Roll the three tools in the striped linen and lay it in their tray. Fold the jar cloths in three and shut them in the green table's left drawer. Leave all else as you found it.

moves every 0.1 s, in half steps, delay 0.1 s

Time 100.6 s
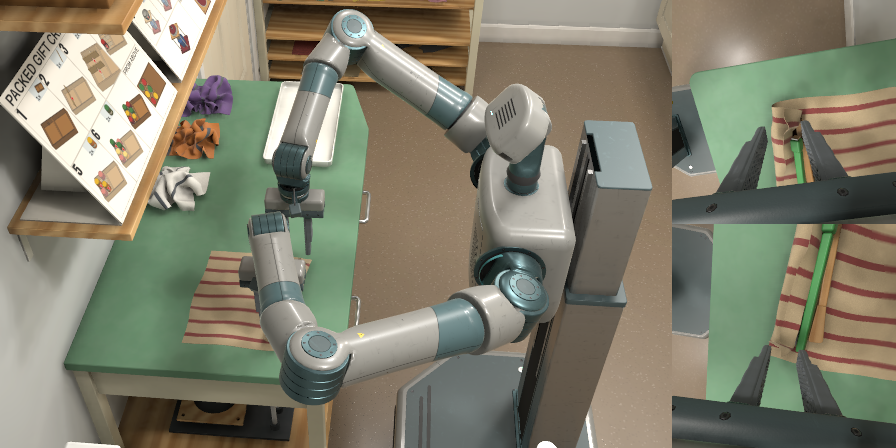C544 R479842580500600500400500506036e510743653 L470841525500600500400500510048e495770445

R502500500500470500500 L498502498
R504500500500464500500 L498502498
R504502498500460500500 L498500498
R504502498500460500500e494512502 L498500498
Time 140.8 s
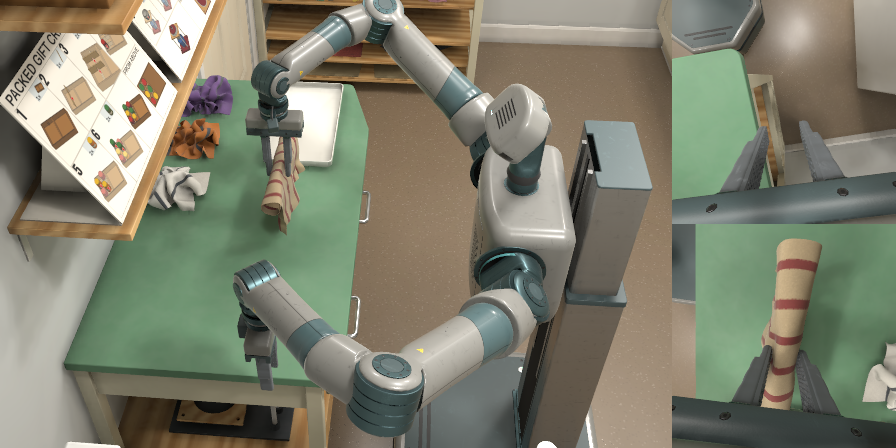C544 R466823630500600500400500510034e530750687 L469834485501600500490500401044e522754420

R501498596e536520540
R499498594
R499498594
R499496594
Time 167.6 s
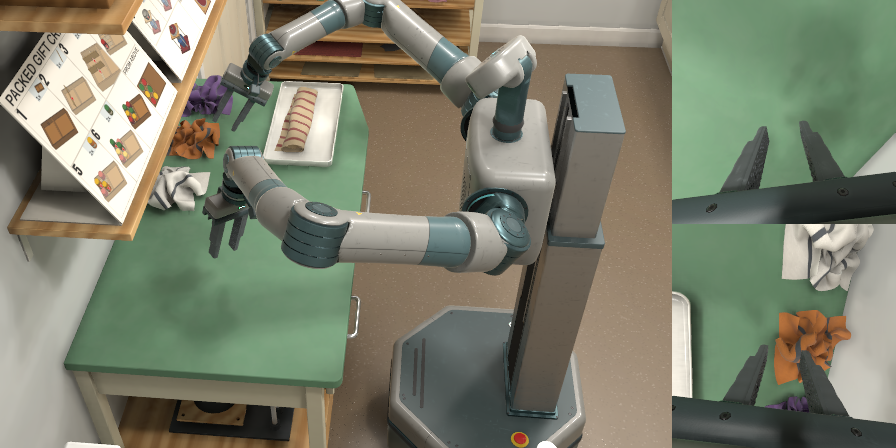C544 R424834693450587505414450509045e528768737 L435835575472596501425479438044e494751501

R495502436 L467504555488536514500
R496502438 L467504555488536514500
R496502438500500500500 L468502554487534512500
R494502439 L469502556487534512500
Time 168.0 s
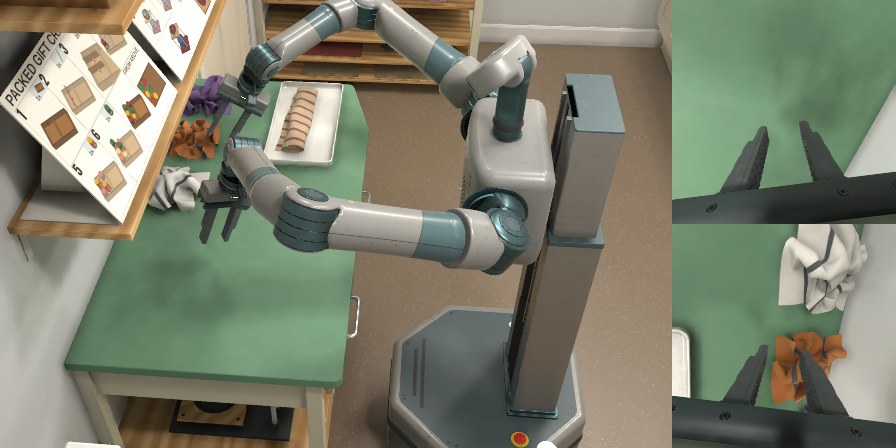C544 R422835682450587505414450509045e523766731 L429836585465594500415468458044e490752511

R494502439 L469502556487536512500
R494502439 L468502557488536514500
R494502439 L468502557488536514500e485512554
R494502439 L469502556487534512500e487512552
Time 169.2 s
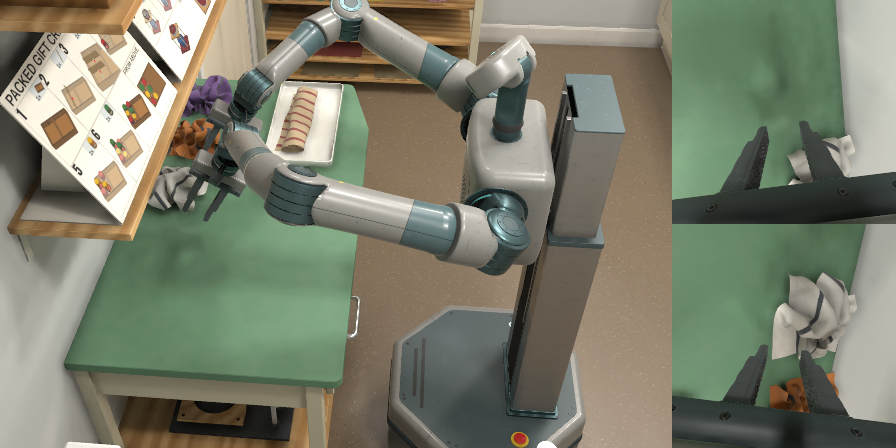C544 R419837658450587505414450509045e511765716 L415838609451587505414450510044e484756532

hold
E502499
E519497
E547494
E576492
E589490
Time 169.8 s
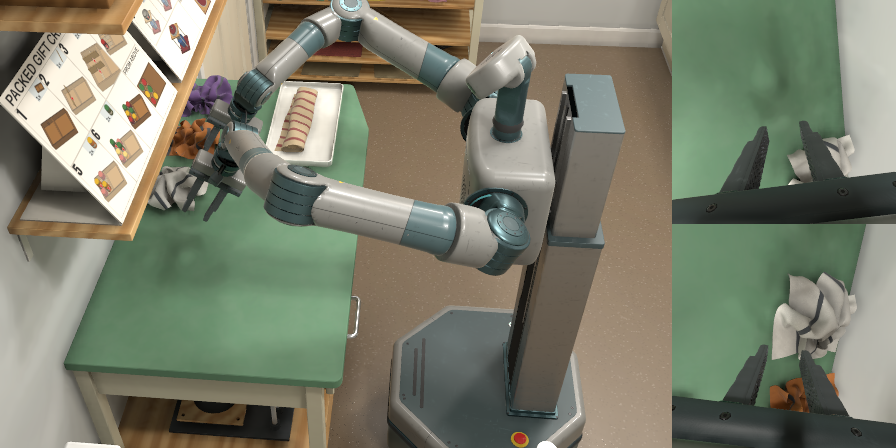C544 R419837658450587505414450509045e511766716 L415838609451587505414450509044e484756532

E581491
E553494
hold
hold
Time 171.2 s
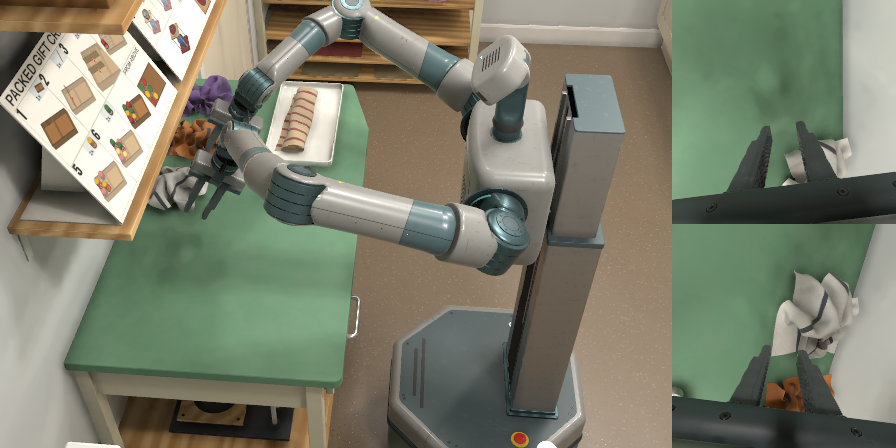C544 R420837660450587505413450499037e512765717 L415838610451587505413451501035e484756533

R509500525520466498500 L495502517518468496500
R509500527520464498500 L495502515518468496500
R511500524520464498500 L495502515518468498500
R511500524520464498500 L497502515518468496500e495508525
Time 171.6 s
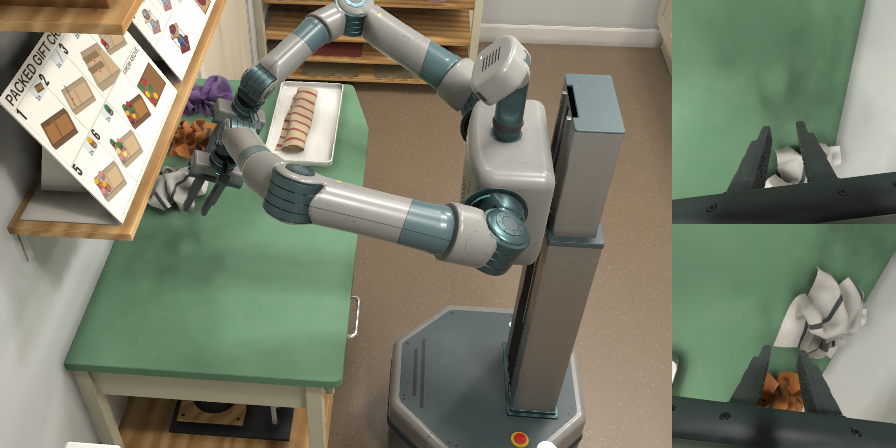C544 R421837664450587505416453475037e514764720 L414839613452588505414454479035e483758536

R509500525522464498500 L497500517518468496500
R509500525522466498500 L495500517518468496500
R509500523520466498500 L495502517518468496500
R509500523520464498500 L496504519518468496500
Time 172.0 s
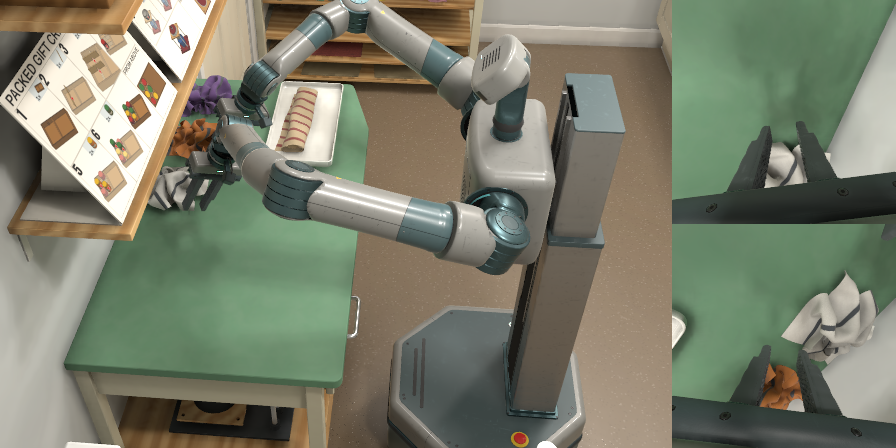C544 R422838669450587505423459451037e517764724 L413839616453588505419459457035e483759540

R508500521520464498500 L496504521516466497500
R510502518520464498500 L495504525515466495500
R509502513520464496500 L493504528515466493500
R508502511520464496500 L493506528515466493500
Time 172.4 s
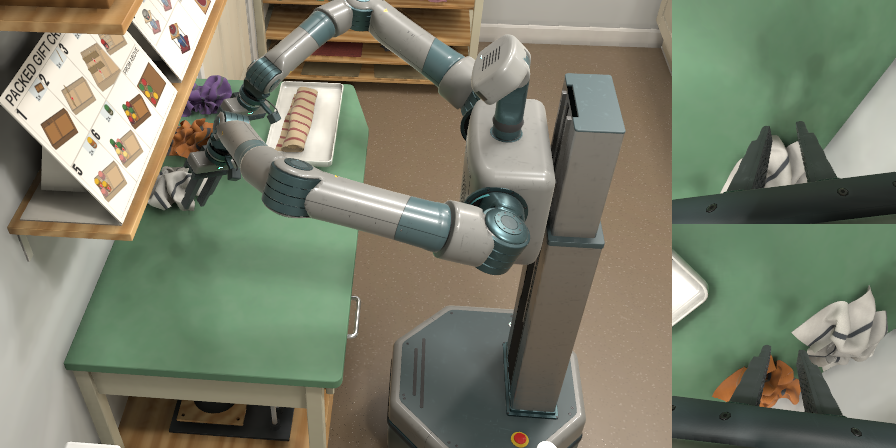C544 R424838673450587504437467430037e519764727 L411840620455589504430467437035e482762545

R506500511520464496500 L493506528515464493500
R508500511520464498500e502494500 L496506529515464493500e500522551
R508500511520464498500 L494504532517464493500e502522549
R508500511522464496500 L494504530515466493500e502524551
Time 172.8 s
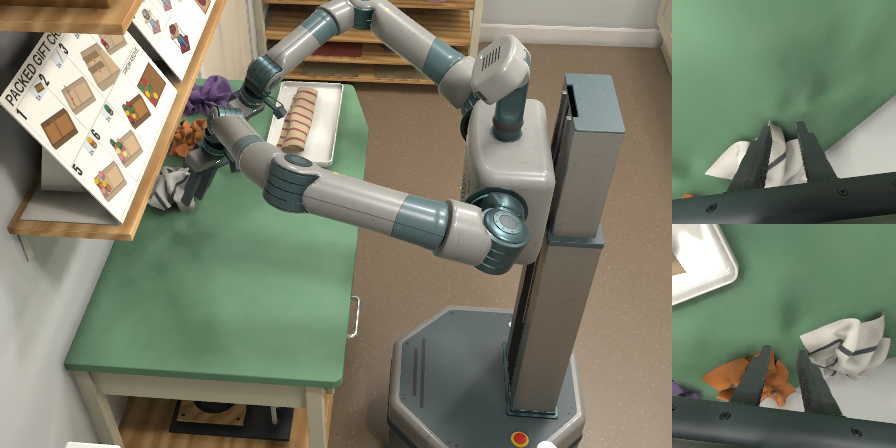C544 R425839676451587503454478414037e521764728 L410842626459591502444477420035e482766552

R509500513522466496500 L494504530515466493500e502528551
R506500511520466496500 L496506529515466493500e502530549
R506502511518468496500 L495506525515468493500e501528547
R506500509514472497500 L496504523511474494500
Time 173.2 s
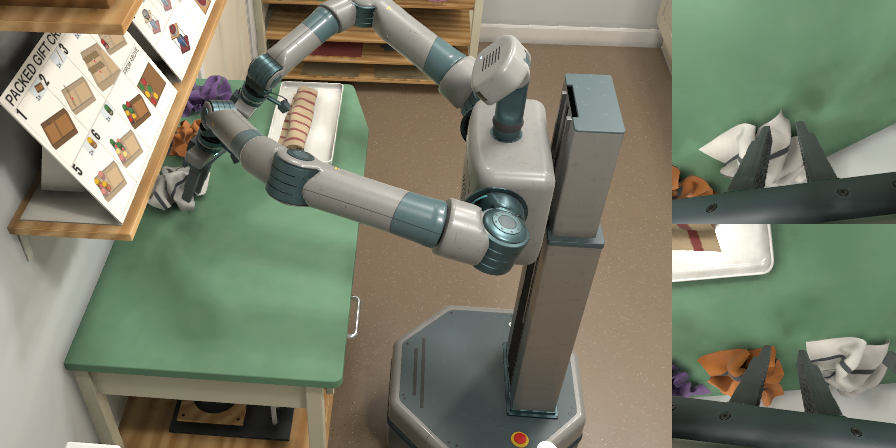C544 R426840678453588504474491404037e522763729 L408843632463593502462487408035e482769561

R505500505512480498500 L497502515509480496500
R505498503508486498500 L500502512507486496500
R504498499506492499500 L499500504504492499500
hold
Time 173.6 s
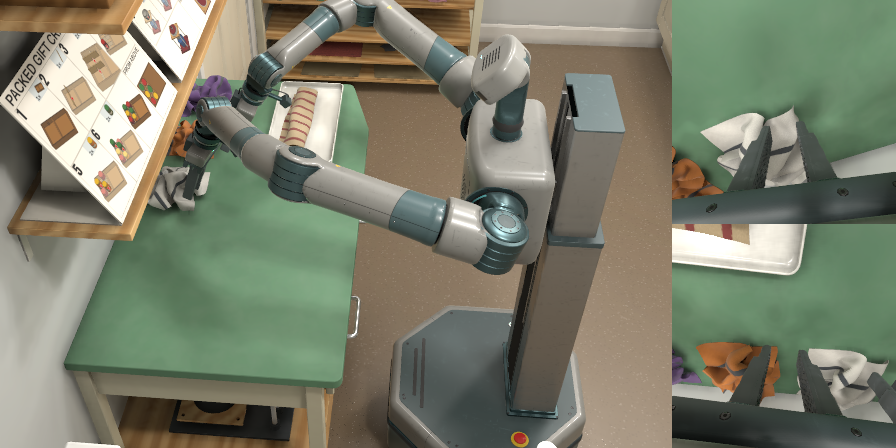C544 R426840680454588504488498401037e522763729 L408844636466594503475494403035e483772566

L502496500
hold
hold
hold
hold
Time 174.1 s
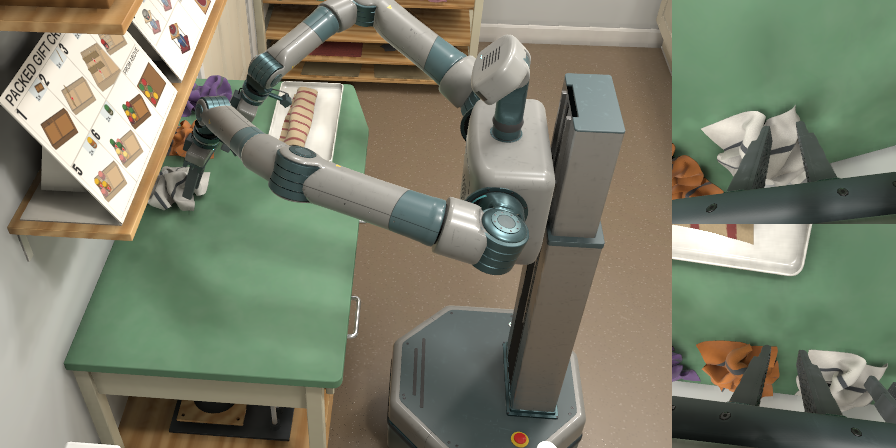C544 R426840680454589504490500401037e522762729 L407844636466594503477495403035e483772567

L503498495
hold
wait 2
L502502498502494500500
L500510498504490499500
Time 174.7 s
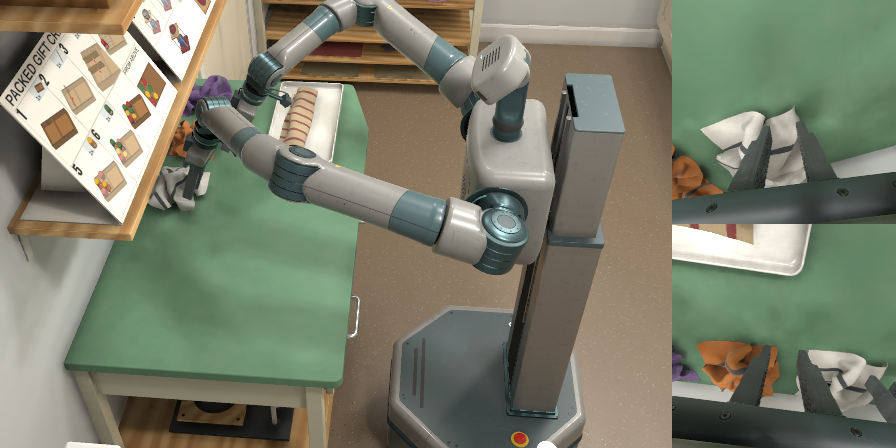C544 R426840680454589504490500401037e522762729 L407844636466594503477495403035e483772566

L500520498506484499500
L497526496508482500500
L495530497506484501500
L493532497504488499500
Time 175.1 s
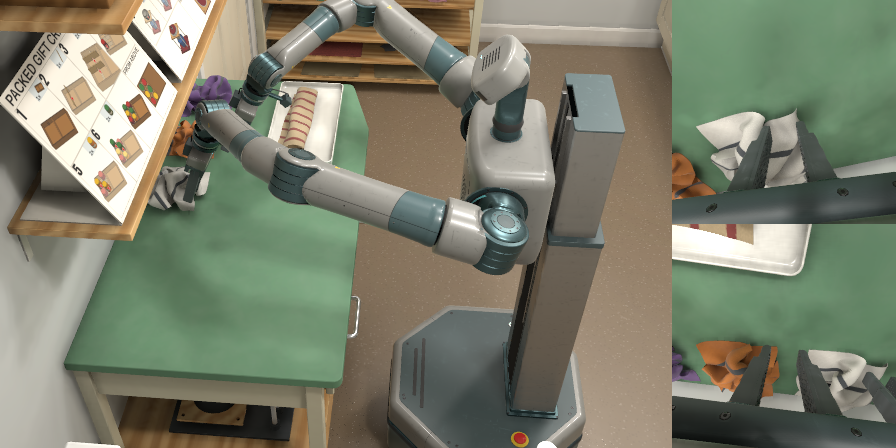C544 R426840680454589504490500401037e522762729 L407847636466594503485498401035e482774567

L496526499502494500500
R502498498 L496518499
hold
L501506496
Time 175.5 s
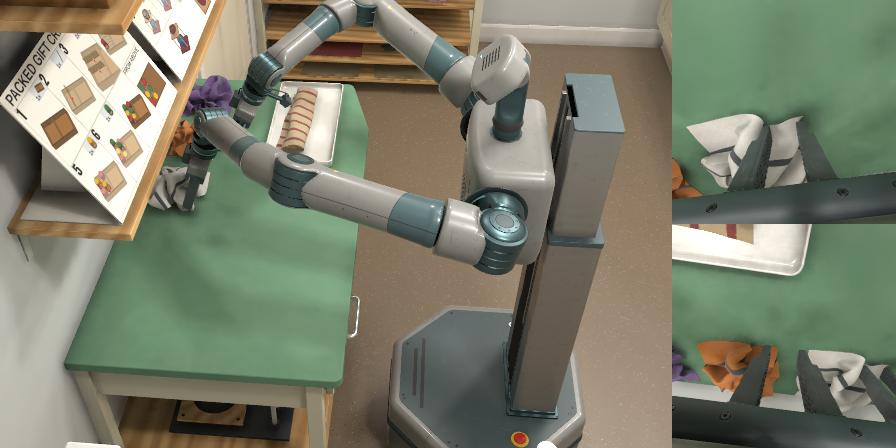C544 R426840680454589504490500401037e522762729 L405852636466594503490500400035e482778568

hold
hold
hold
hold
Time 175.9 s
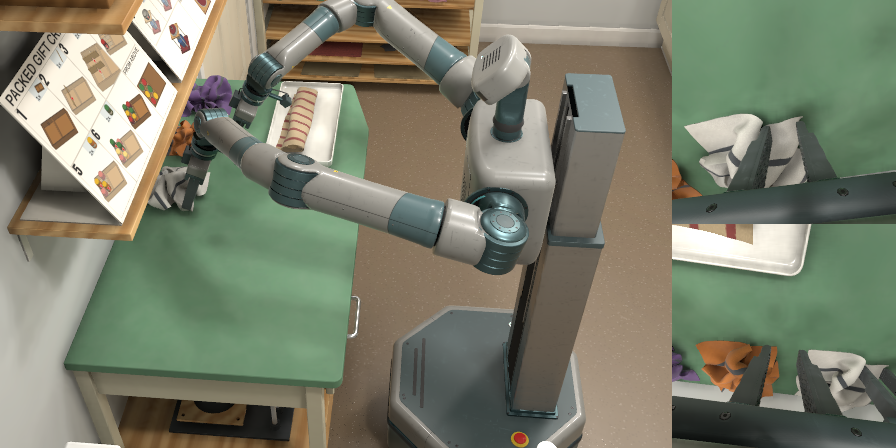C544 R426840680454589504490500401037e522763729 L405853636466594503490499400035e482778568

hold
L502496498
L502498498
hold
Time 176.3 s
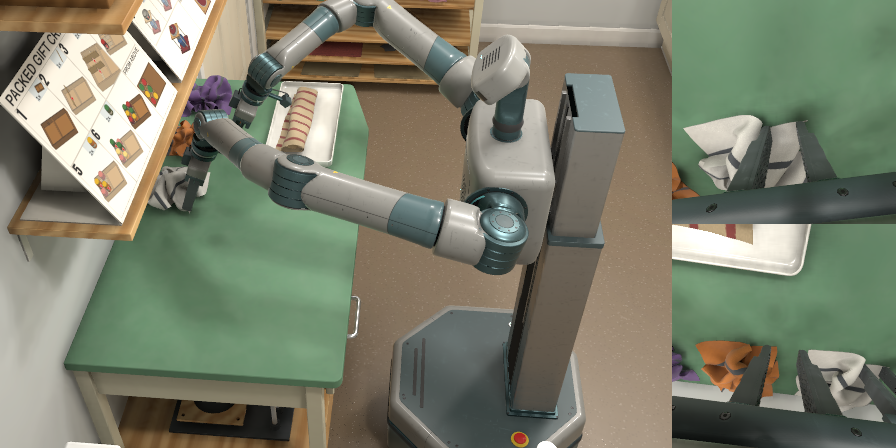C544 R426840680454589504490500401037e522763729 L405853636466594503490500400035e482779568

L502502498
hold
L502500498
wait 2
L502500498500500500497
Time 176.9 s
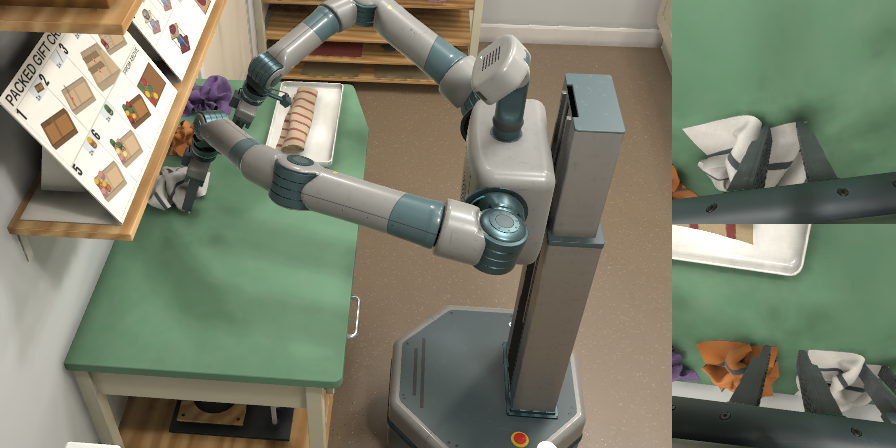C544 R426840680454589504490500401037e522762729 L405854636466594503490500401035e482779568

L502500500500500500496
L502500500500500500497
L502502500
L502502500500500500497
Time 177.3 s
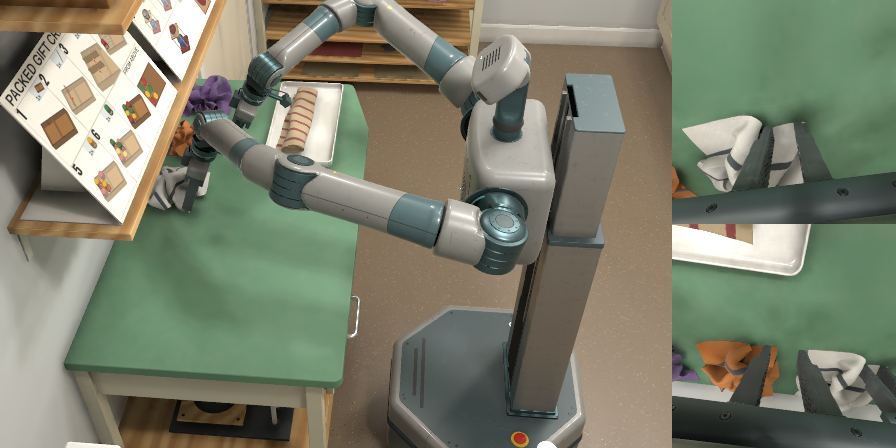C544 R426840680454589504490500401037e522763729 L405854636466594503490499400029e482779569

hold
L502502500502500500497
hold
L502502500502500500497
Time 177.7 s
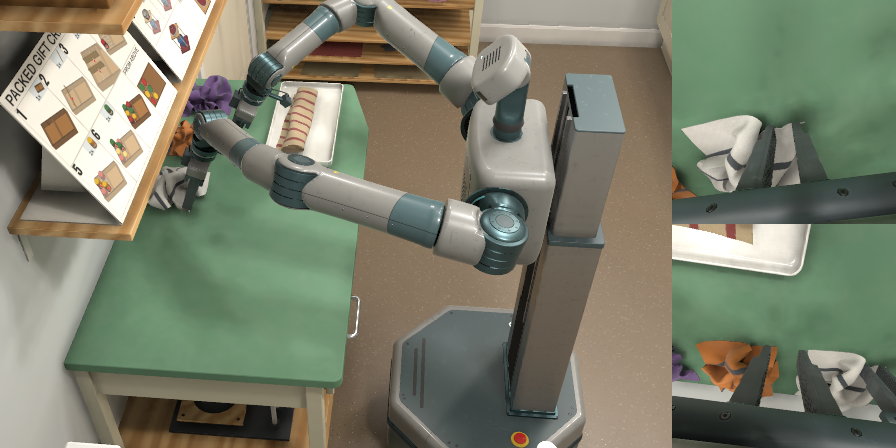C544 R426840680454589504490500401037e522763729 L405854636466594502490499400024e482779569

hold
L502502500500500500497
hold
L502502500500500502497
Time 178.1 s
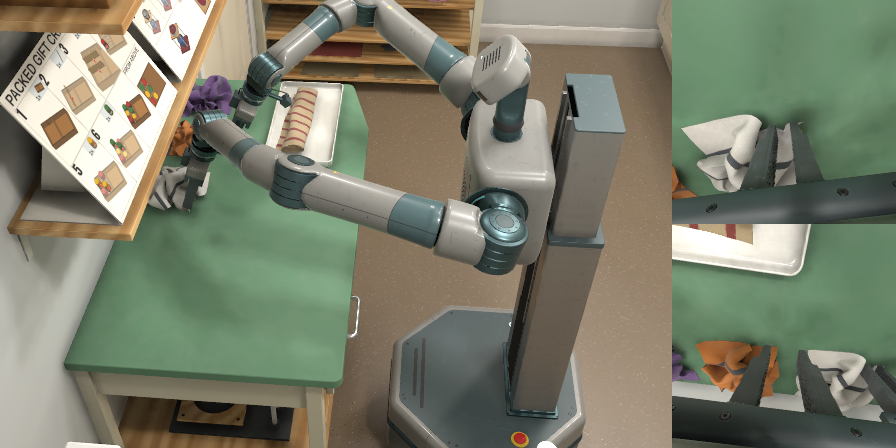C544 R426840680454589504490500401037e522763729 L405854636467594503490499400019e482780569

hold
L504502499502502500497
hold
L502504500502500500497
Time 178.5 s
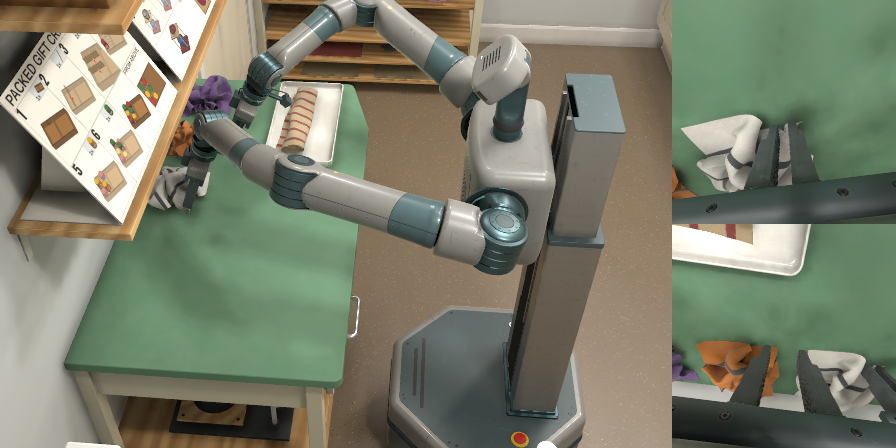C544 R426840680454589504490500401037e522763729 L405854636466594503490499400013e482779569

hold
L502502500500500500497
hold
L504502501500500500497
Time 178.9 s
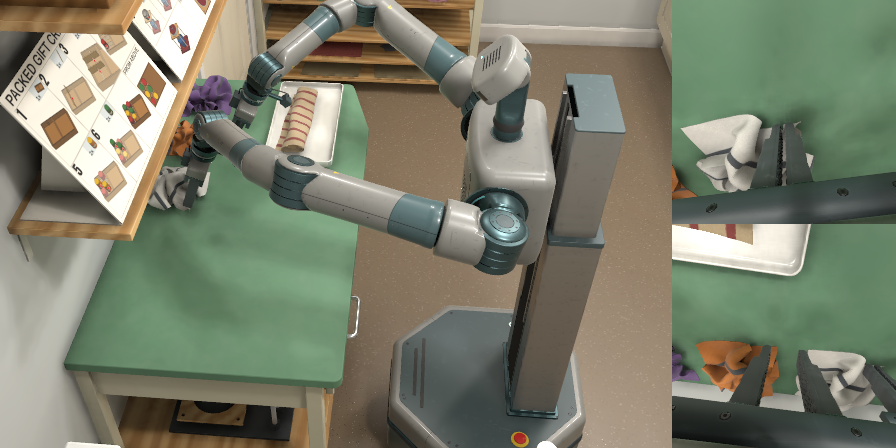C544 R426840679454589504490500401037e522763729 L405854636466594503490499400006e482780569

hold
L504504499
hold
hold
hold
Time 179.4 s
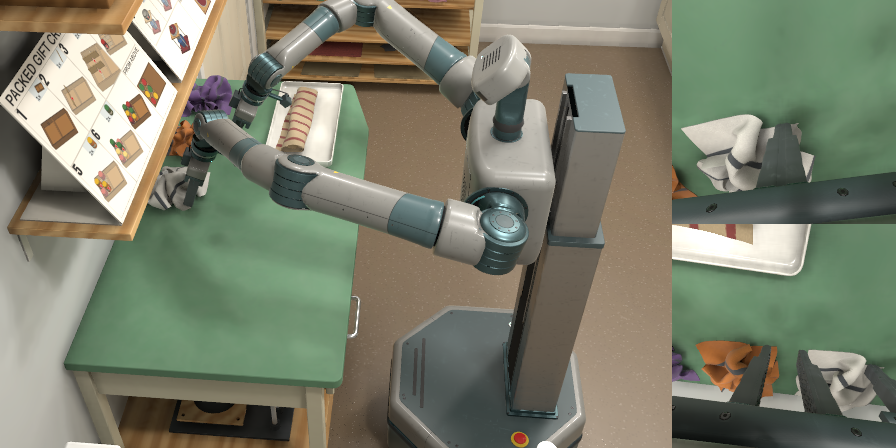C544 R426840680454589504490500401037e522763729 L405854636466594502490499400000e482779569

L502502502
hold
L502504502
L504504501
L505504503
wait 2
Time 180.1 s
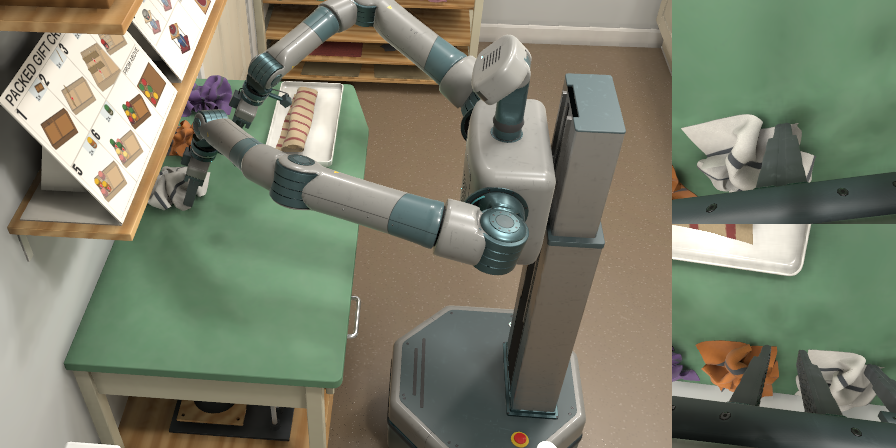C544 R426840679454589504490500401037e522763729 L405854636466594502491499400000e482780570

L505502503
L503504505
hold
L505502503
hold
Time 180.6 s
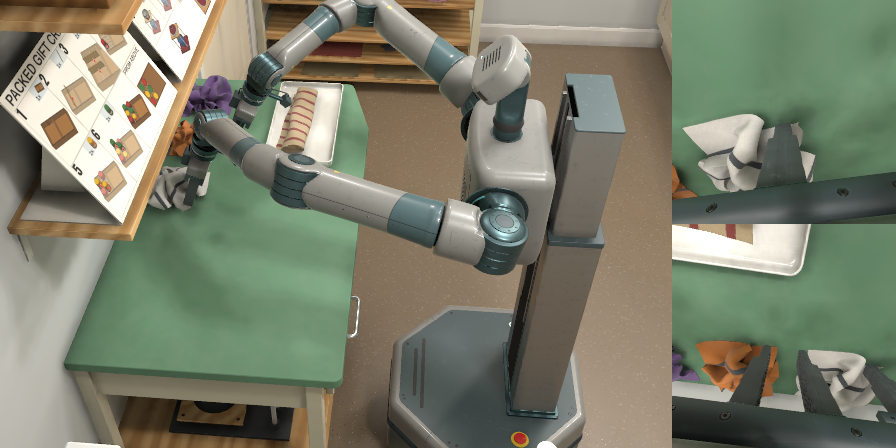C544 R426840680454589504490500401037e522763729 L405854637466594502490499400000e482780570

L504504501
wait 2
L504492499
L504484501502502498500
L504476499
L506474499501500496500
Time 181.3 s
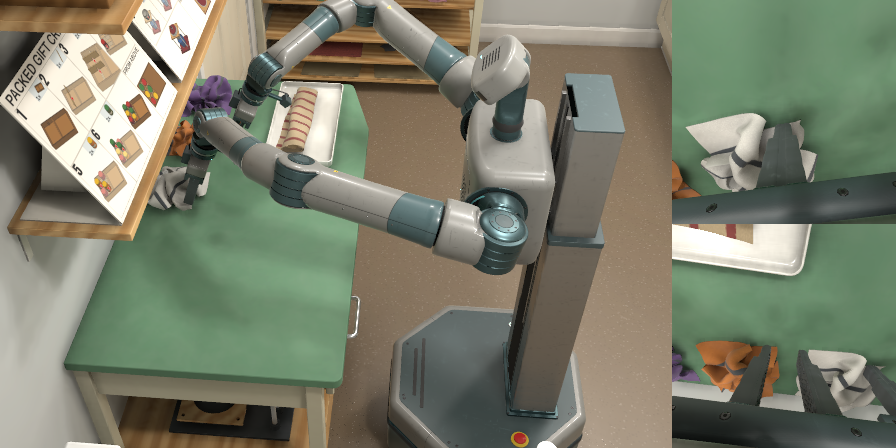C544 R426840680454589504490500401037e522763729 L405853637467594503490499401000e482780570

L505480497
hold
hold
hold
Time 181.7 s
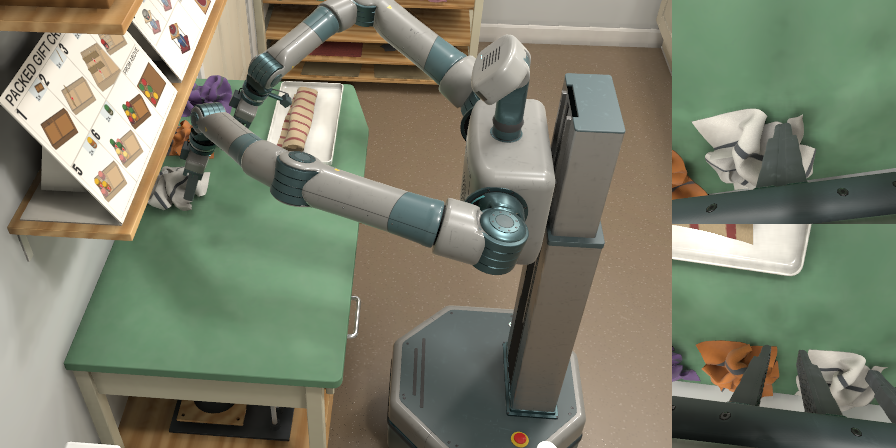C544 R426840680454589504490500401037e522762729 L405850637468595503490500401000e483778571

L498494498500500498536
L492494500499500496500
L486494503498500492500
L486500501500500490500
L492512500500500492500
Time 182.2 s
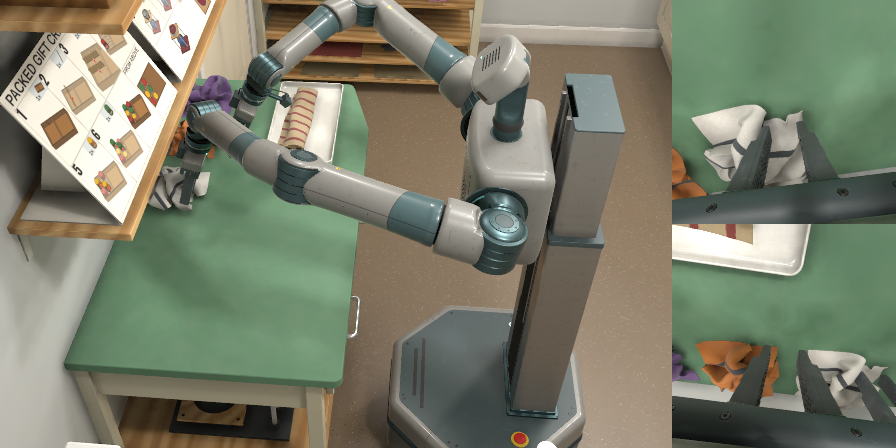C544 R426840680454589504490500401037e522762729 L403849637471596503490500401036e484781575

L497520496
L501522496
L503516495
L504508497
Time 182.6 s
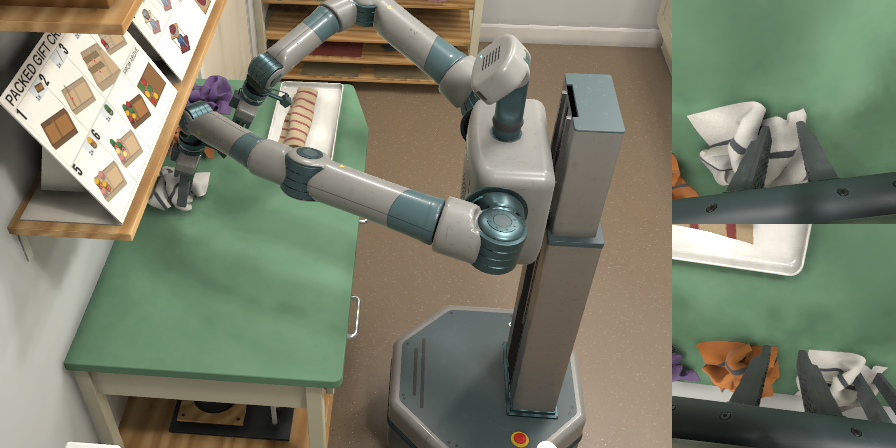C544 R426840680454589504490500401037e522762729 L402852638475597503490500401036e487786583

hold
hold
hold
hold
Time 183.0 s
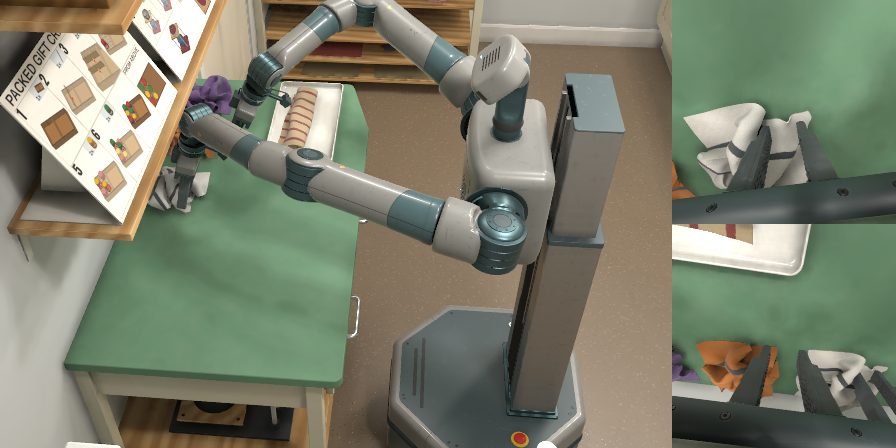C544 R426840680454589504490500401037e522762729 L401854638474597503490500401036e487787584

hold
hold
L505500497
L505502495
hold
L505502495
L505504497
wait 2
L505504497500500500497
hold
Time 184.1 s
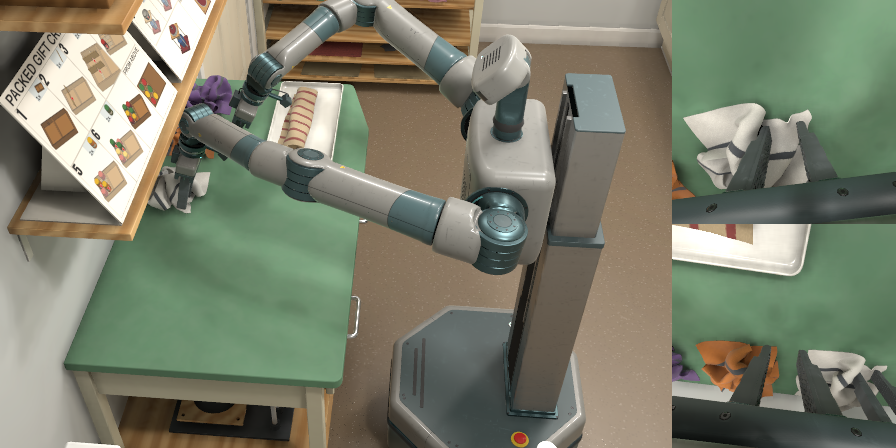C544 R426840680454589504490500401037e522763729 L401854638474597503490500401036e487788584

hold
L505504495500500500497
hold
L505504495500500500497
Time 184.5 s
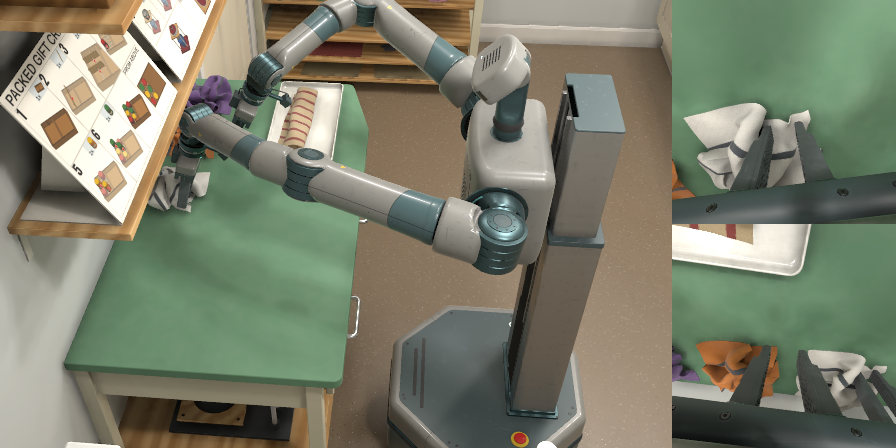C544 R426840680454589504490500401037e522763729 L401854638474597503490500401031e487788585

hold
L505504495500500500497
hold
L505506495500500500497
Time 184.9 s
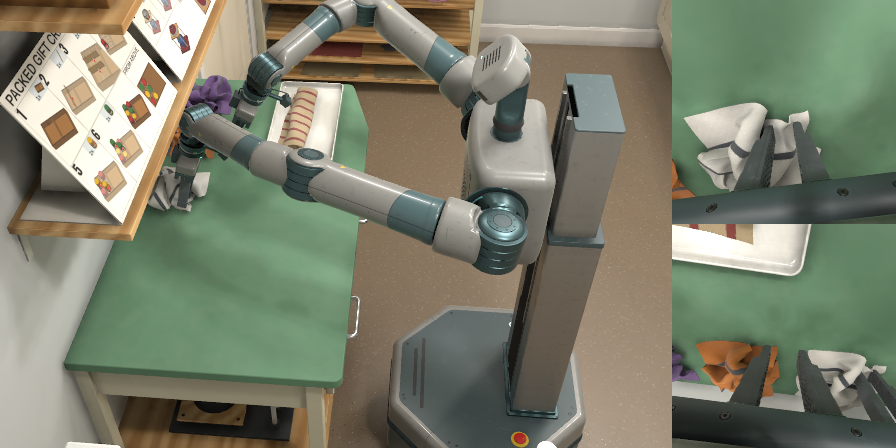C544 R426840680454589504490500401037e522763729 L401854638474597503490500401026e487788584

hold
L505504495500500500497
hold
L505504495500500500497
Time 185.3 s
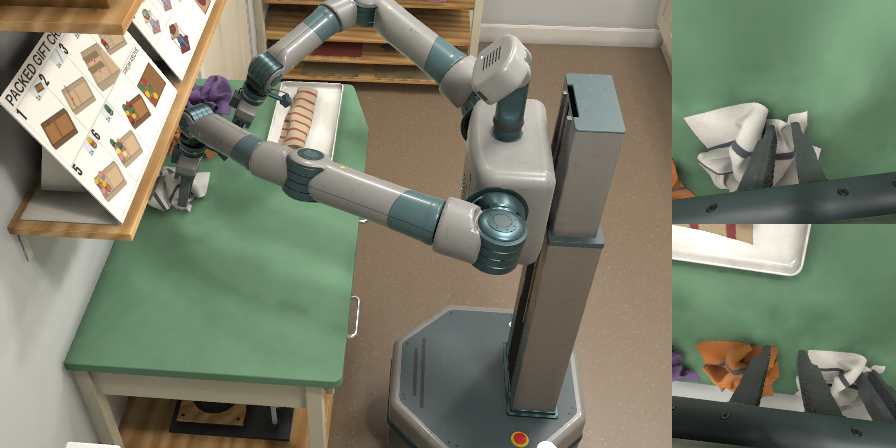C544 R426840680454589504490500401037e522763729 L401854638474597503490500401022e487788584

hold
L505504495500500500497
hold
L505506495500500500497
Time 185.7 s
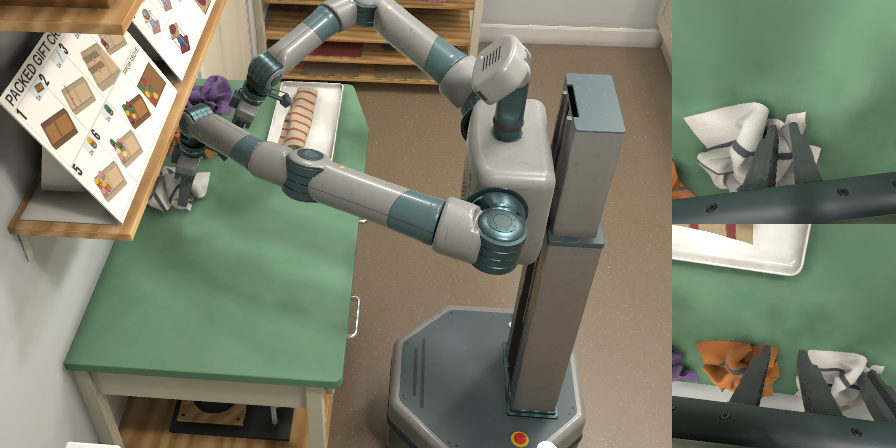C544 R426840680454589504490500401037e522763729 L401854638474597503490500401017e487787584

hold
L505504497500500500497
hold
L505504497500500500497
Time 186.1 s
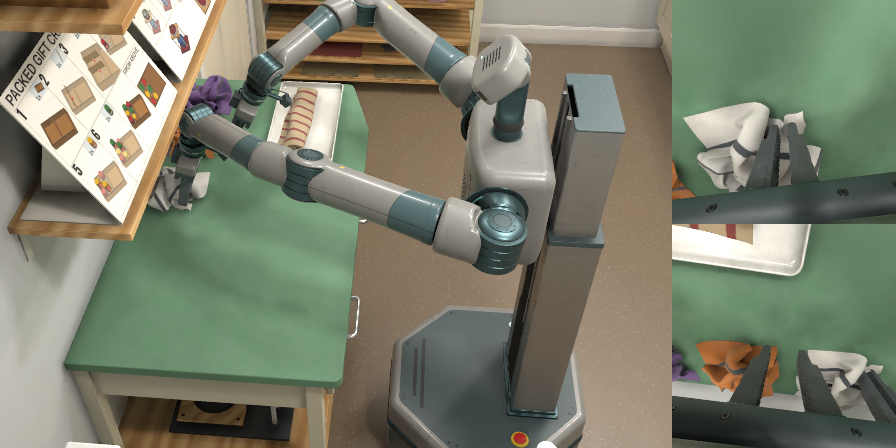C544 R426840680454589504490500401037e522763729 L401854638474597503490500401012e487787584

hold
L505506495500500500497
hold
L505504495
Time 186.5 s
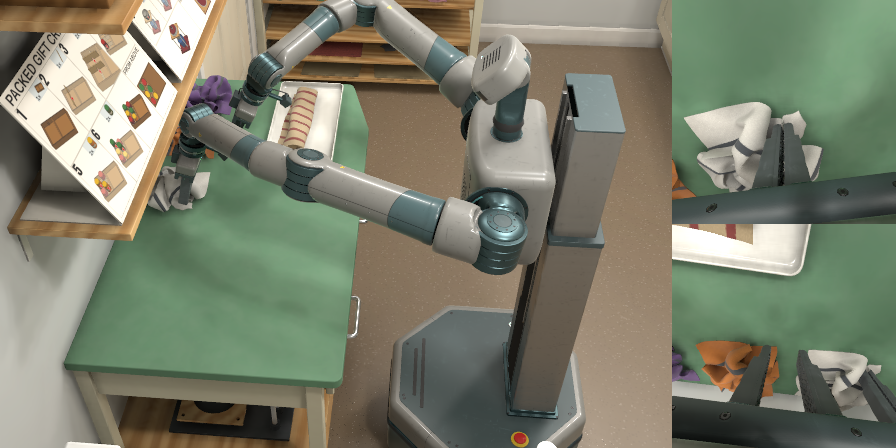C544 R426840680454589504490500401037e522763729 L401854638474597503490500401003e487787584

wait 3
L505506497
L505504497
hold
hold
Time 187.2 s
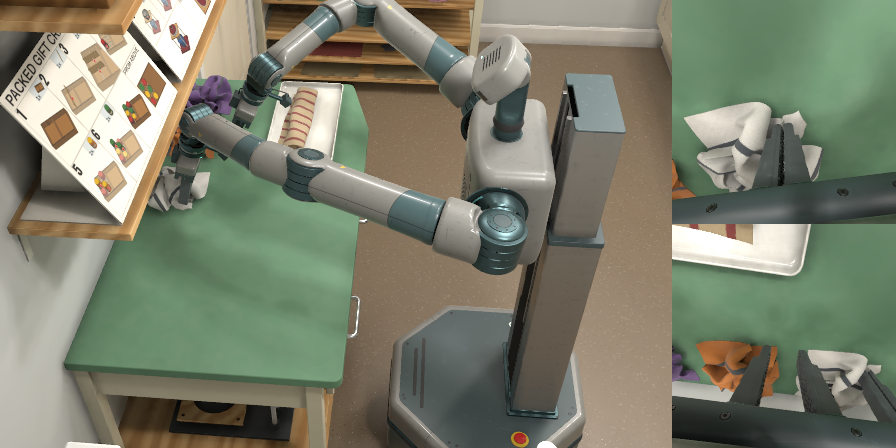C544 R426840680454589504490500401037e522763729 L401854638474597503490500401003e487788585

L506504499
hold
hold
hold
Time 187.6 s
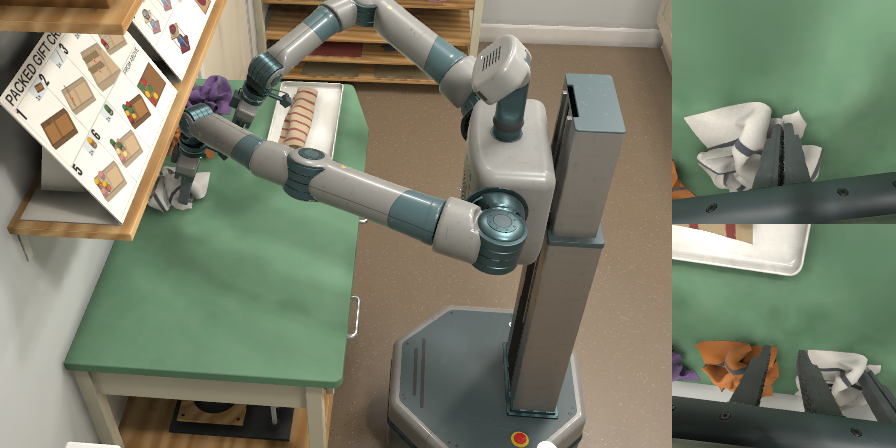C544 R426840679454589504490500401037e522763729 L401854638474597503490500401003e487788585

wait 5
L507500496500500500497
R500498498 L511496492
R497500495500500498500 L513492483
R494500489499500494500 L515486473500500498506
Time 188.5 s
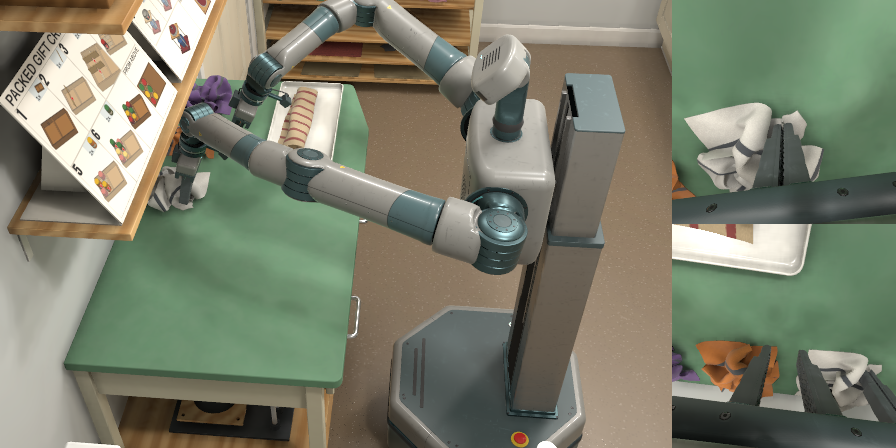C544 R426840680454589504490500401037e522763729 L402854638474597502490499401003e487787584

R490502482500500492500 L517484462501500496500
R485504476500500488500 L520486455
R482506473499500486500 L521490451501500496500
R481506467499498486500 L520494449501500494500
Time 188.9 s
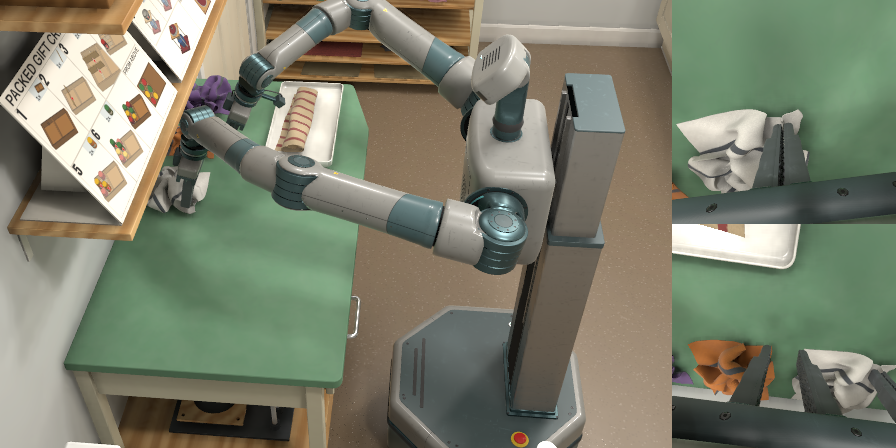C544 R424841677459591504490500401037e519763726 L404852632475597502490500400003e483783572

R479506467499500484500 L518494449500500492500
R479508465499500484500 L516496450498500492500
R478512464498500482500 L515498452498500492500
R478512462499500484500 L513500453498500492500e496498468
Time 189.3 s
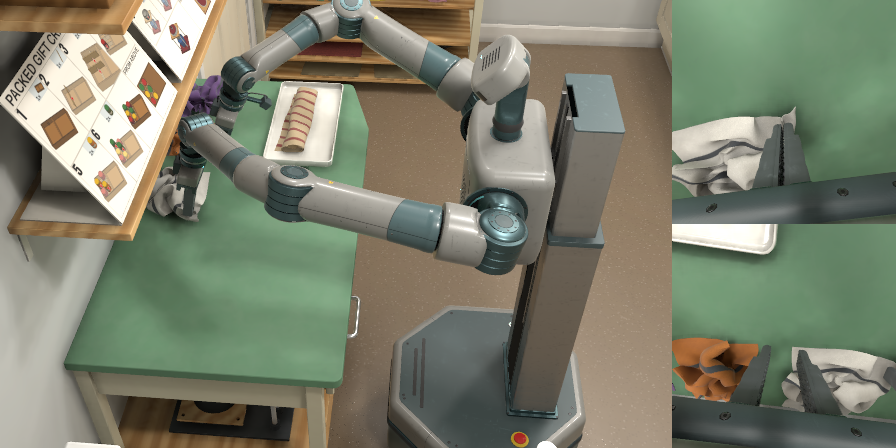C544 R420843671469595503490500400037e512764717 L407851623479598502490500400003e480780561

R478514460499500484500 L511500455498500492500e497498474
R478514462499500484500 L510498459501500494500
R481514467499500484500 L507498464501500494500
R484512471500500488500 L506500470499500494500
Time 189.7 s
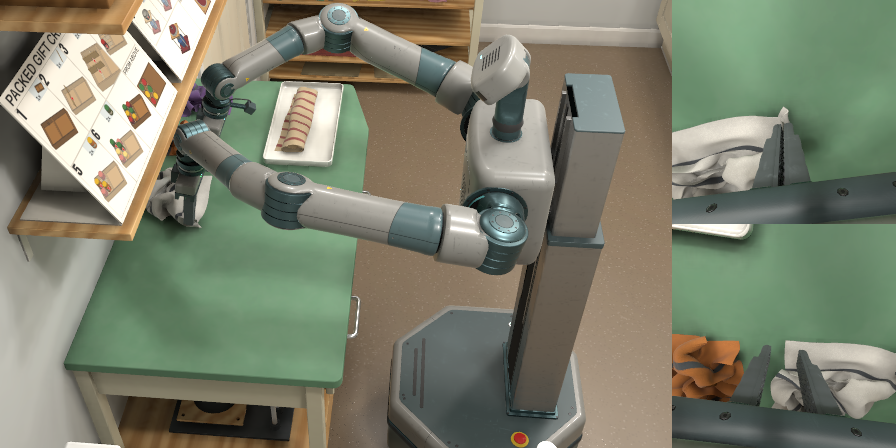C544 R415846664480598502490500400037e504768706 L408851615483599502490500400003e479778554

R489508476498500490500 L506500476
R495506483499500494500 L505500483499500496500
R498502490
L503498495
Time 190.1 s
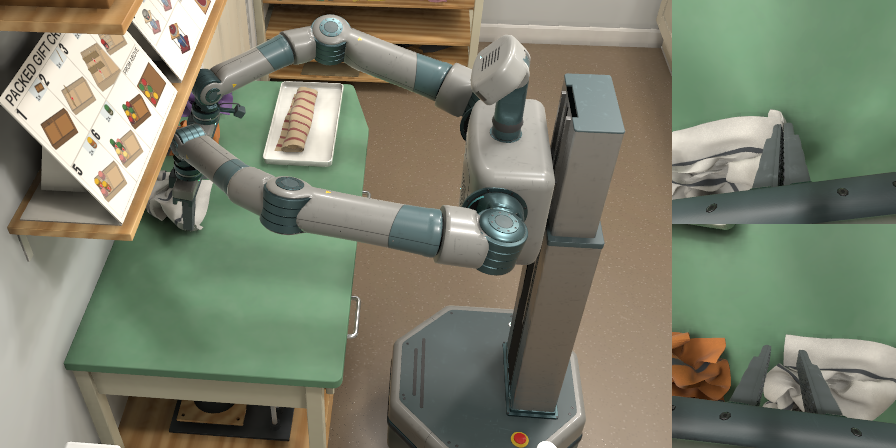C544 R413848660486599501490499400037e499771698 L409852611486599501490500401003e478779550

hold
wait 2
R503500493 L504498499504500501500
R502502489 L504498499508500500500
R504504481 L504496497514500499500
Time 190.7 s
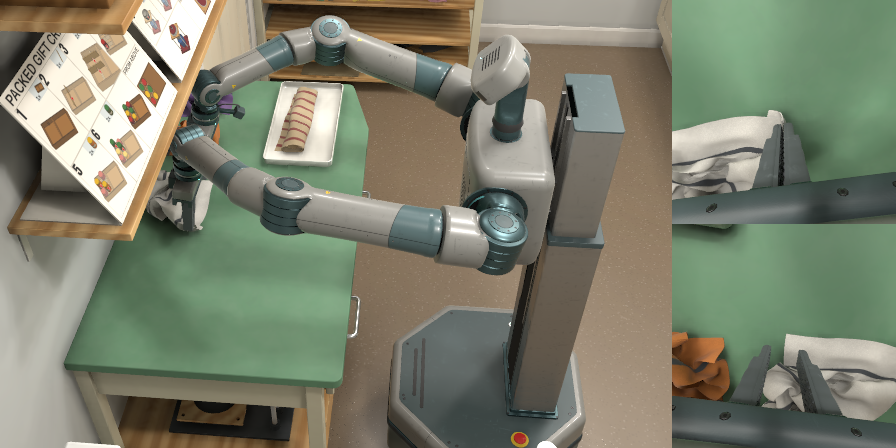C544 R413848660486599501490499400037e499772697 L409852611487599502490500401003e478779550

R505506475 L502496498520502498500
R504508471 L502498498522502498500
R504510471 L502498498524502497500
R504514477 L502498500522502498500
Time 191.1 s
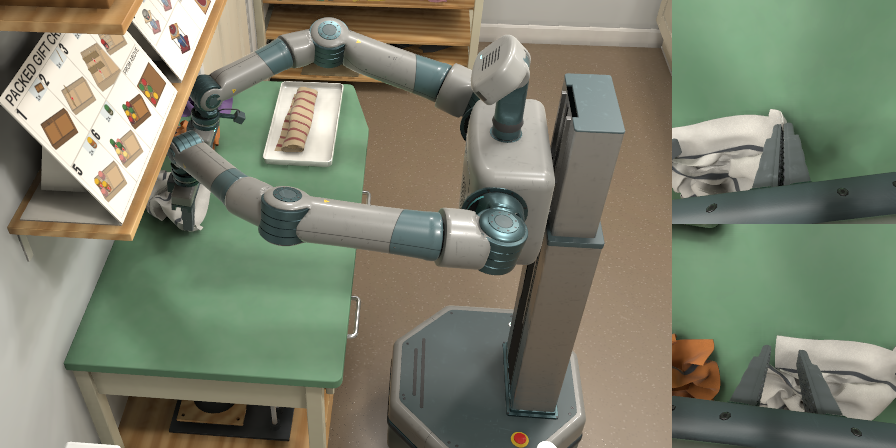C544 R413850656486599501490499400037e498772695 L409852611487598512489511401003e478780543

R505518483 L502496502520502498500
R504518491 L504496501516500499500
R503516495 L504498501510500500500
hold
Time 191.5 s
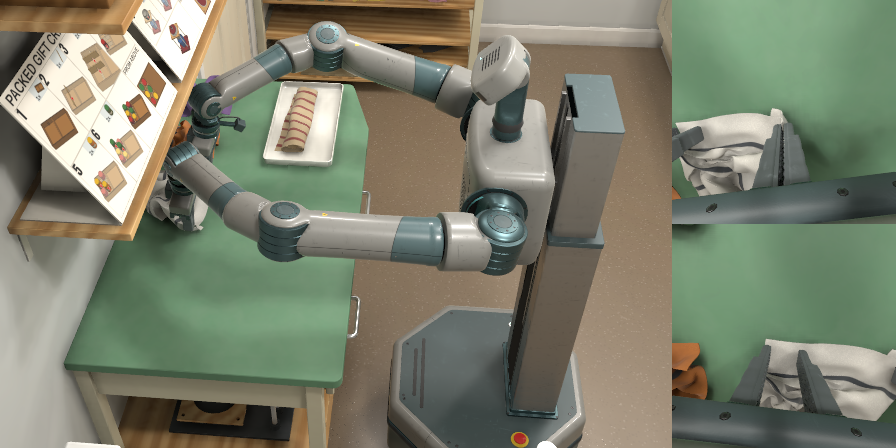C544 R413853653486599501490500400037e497774694 L409851612489596524489523403003e477783535

L502498500502500500500
hold
hold
hold
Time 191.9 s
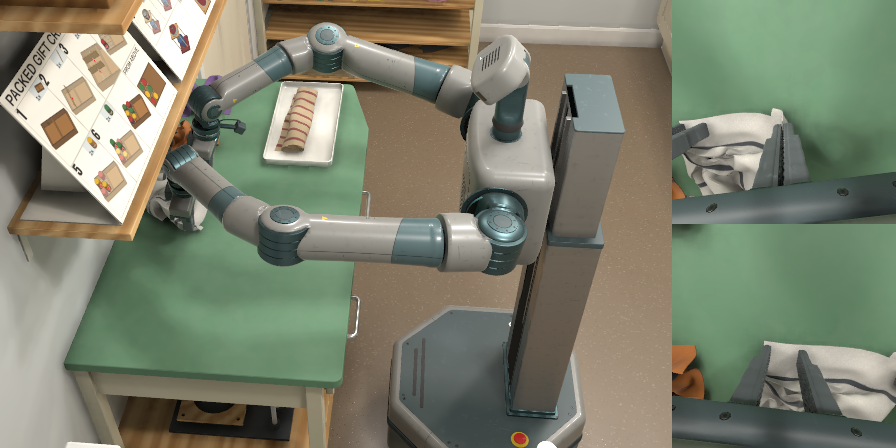C544 R413854653486599501490499400037e497774694 L409851612489596527489525404003e477783534

hold
hold
R502500500
R502502500
R502504500
hold
R502504500
hold
R502506500
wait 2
R502504500500500500497
R502504498500500500496
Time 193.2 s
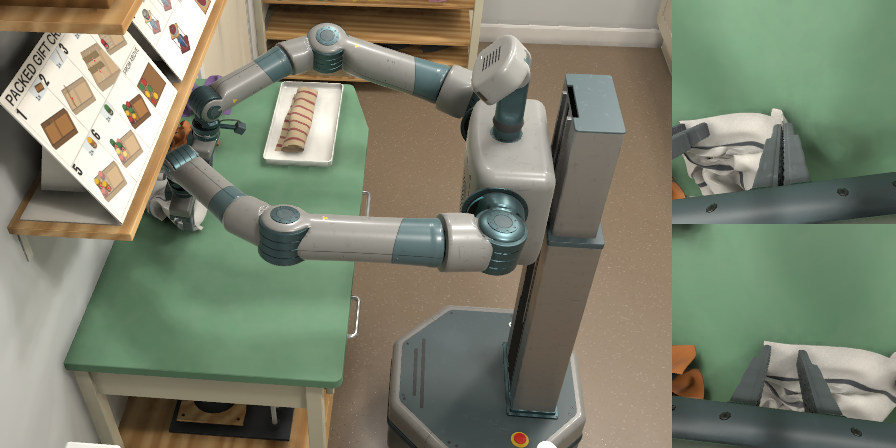C544 R413854653486599501490500400037e497775694 L409851612489596527489525404003e477784534

R501504494
R500504492500500500497
R500504492
R500504492500500500497
